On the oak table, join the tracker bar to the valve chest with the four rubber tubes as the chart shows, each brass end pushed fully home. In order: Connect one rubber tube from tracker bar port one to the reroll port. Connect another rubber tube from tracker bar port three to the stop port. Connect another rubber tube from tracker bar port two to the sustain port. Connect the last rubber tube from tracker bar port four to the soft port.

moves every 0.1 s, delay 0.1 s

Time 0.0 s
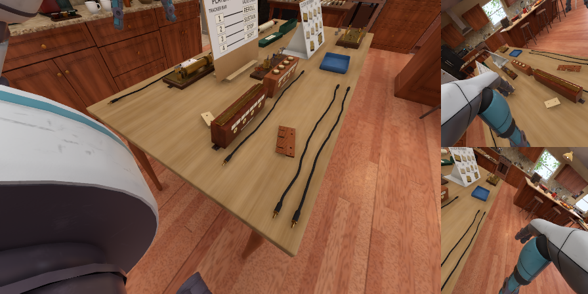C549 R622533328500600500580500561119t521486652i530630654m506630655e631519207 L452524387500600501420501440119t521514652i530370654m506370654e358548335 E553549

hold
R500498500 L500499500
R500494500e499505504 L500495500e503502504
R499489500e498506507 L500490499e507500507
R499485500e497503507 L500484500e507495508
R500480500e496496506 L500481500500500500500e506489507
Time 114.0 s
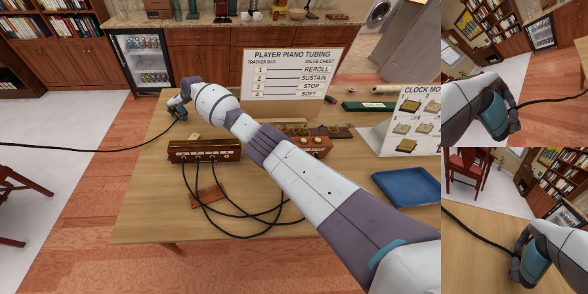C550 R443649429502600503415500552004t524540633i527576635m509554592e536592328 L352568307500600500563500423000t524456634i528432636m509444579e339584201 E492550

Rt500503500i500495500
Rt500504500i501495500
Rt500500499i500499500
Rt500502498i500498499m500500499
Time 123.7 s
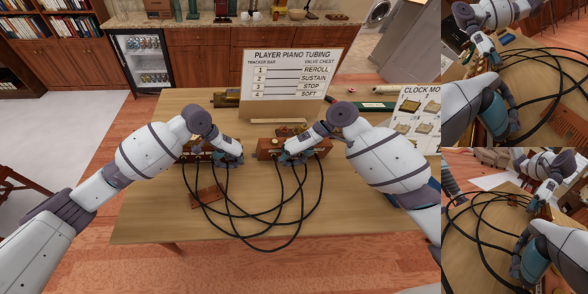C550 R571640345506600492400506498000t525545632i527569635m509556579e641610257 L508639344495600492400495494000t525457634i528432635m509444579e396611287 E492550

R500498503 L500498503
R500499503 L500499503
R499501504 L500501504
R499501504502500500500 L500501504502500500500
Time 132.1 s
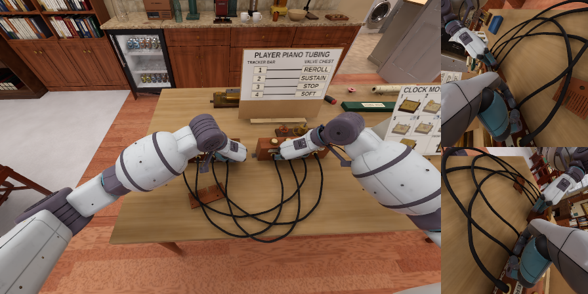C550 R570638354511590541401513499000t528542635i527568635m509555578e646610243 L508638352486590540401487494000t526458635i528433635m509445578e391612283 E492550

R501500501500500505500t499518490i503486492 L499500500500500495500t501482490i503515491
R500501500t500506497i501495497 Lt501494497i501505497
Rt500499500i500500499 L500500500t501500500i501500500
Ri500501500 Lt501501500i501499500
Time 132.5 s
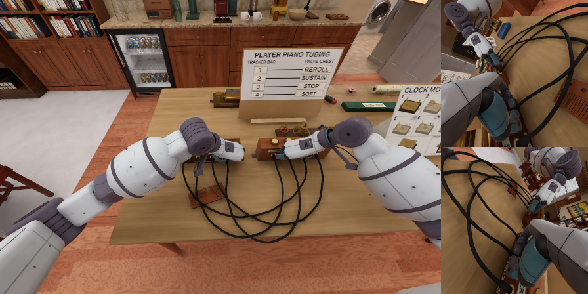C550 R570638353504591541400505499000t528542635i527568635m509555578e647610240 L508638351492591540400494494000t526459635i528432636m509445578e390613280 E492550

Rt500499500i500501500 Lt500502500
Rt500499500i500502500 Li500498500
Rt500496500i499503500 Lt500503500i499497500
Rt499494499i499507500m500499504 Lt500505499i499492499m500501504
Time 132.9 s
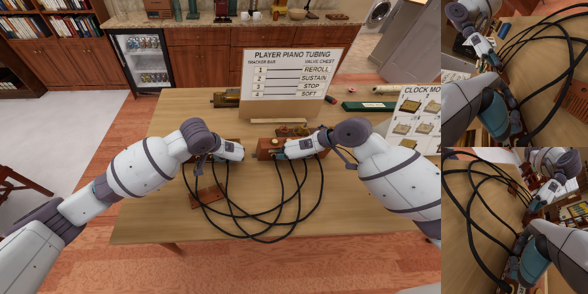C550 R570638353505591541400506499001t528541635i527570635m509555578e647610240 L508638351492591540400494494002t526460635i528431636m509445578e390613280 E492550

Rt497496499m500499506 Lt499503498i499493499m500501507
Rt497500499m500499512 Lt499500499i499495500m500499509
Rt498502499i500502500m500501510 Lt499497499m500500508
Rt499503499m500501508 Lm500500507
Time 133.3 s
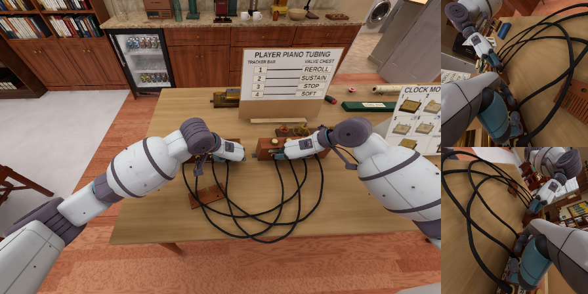C550 R570638353504591541400505499008t525537634i526576635m509554588e647610240 L508638351492591540400494494009t525463634i527423635m509445586e390613280 E492550

Rm499502509 Lt499498499
Rm499501508 Lm500500503
hold
R500499501t500499500i500501500m500501504 L499499500t500501500i500499500
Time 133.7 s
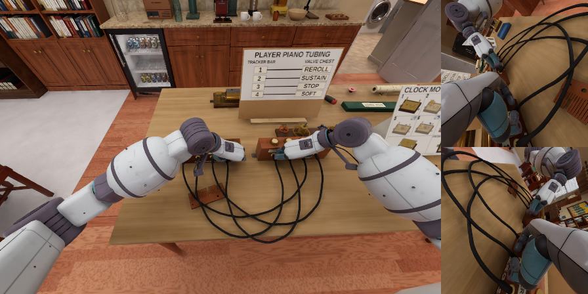C550 R570638353504591541400505499007t525539633i527577635m508555598e647610240 L508638351492591540400494494006t524461633i527423636m509445592e390613280 E492550

R500495499m500501501e499501501 L500495499
R500488497 L500489497
R501475493499501500500m500501499 L500475493500499500500
R502462490498503500500t499498500i499502500m500500496 L498462490499497499500t500501500i499498500
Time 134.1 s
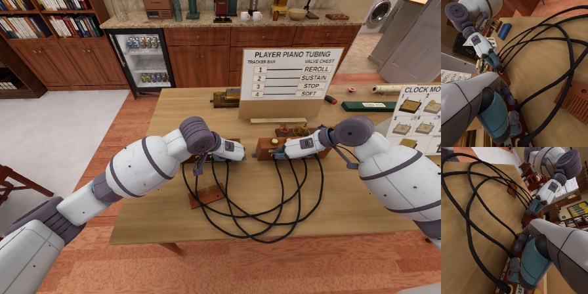C550 R570636352504591541400505499009t525538633i527578635m508556600e647610240 L508636350492591540400494494008t524462633i527422636m509445593e390613281 E492550

R505452489497508501500t499497500 L495452490497493499500t500503500i499497500
R509450491495512501500t500498500e510483508 L490452491494488499500
R517456493493515502500i500501500m500499498 L481457491493485498500
R524467493492517502500m500499498 L471468490492483497500
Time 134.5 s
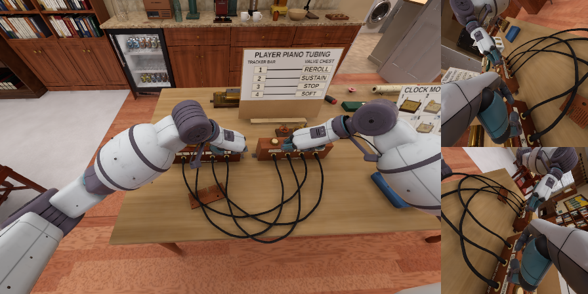C550 R572619348508593537400505508012t524536633i526580635m508556596e651604242 L506618346490593536401495484011t524464633i526419636m509445593e389608285 E492550

R532480490491518503500m500499498 L459480488492482497500
R538489487491518503500m500499498 L451489485492482497500
R541494487492518504500e502504474 L447495483492482496500
R542496487493518504500e498507474 L446496482492482496500
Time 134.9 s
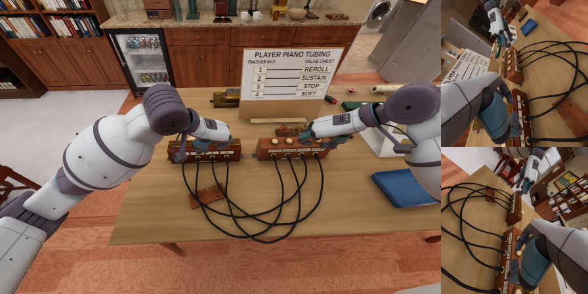C550 R585609344511597523405503532012t524536633i526581635m508555594e655599237 L490609341488596523408497462012t524465633i526419636m509445593e380605280 E492550

R543497487493518504500e497508475 L445497483493482495500
R543496487492518504500e497506477 L445496483493482495500
R543497486493518505500 L445497482493482495500
R543496487493518505500 L445496482494482495500
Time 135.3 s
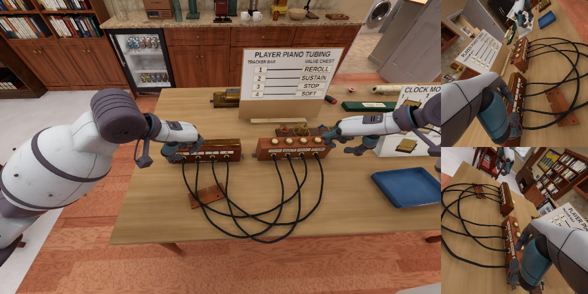C550 R604607337507599510418500557011t524536633i526581635m508554593e653604224 L465607332492599509422499437012t524465633i526419636m509445593e359600257 E492550

R541498487494517505500 L448498483495483494500
R536497489495515504500 L454497485496485495500
R526499492496510503500 L468499489497490496500
R515500496497506501500 L482499494498494498500
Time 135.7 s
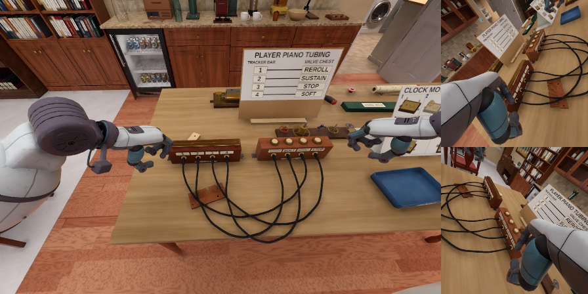C550 R618606332501600503432499573011t524536633i526581635m508554593e651607219 L447606326498600502437500423012t524465633i526419636m509445593e348594241 E492550

R507501499 L492500498
hold
hold
hold
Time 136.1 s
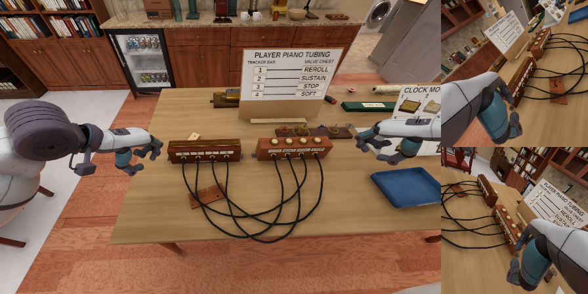C550 R622606330500600500436500577011t524536633i526581635m508554593e651607217 L442605324500600500441500419012t524465633i526419636m509445593e345591235 E492550

R500500500
hold
hold
hold
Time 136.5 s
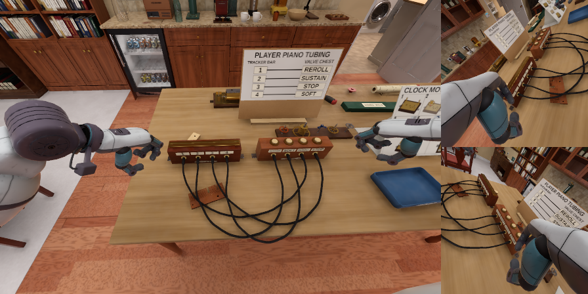C550 R622606331500600500436500576011t524536633i526581635m508554593e651607217 L442606324500600500441500419012t524465633i526419636m509445593e345591235 E492550

hold
hold
hold
hold
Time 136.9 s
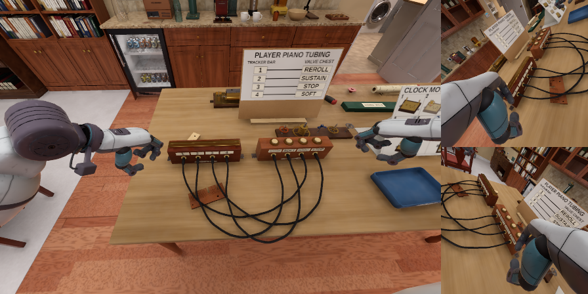C550 R622606331500600500436500576011t524536633i526581635m508554593e651607217 L442606324500600500441500419012t524465633i526419636m509445593e345591235 E492550

done
